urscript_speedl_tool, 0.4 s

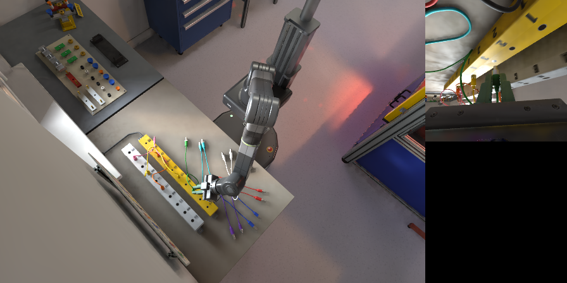R -22 1222 280, -71 70 6, -8 0 -100, 13. Base. Camera 1302, 4 92 40, 100 -5 0

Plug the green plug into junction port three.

speedl(in_tool([0.003, -0.001, 0.003, 0.00, 0.00, 0.00]), a=5)
rq_move(254)
set_base([0.000, 0.000, 0.000])
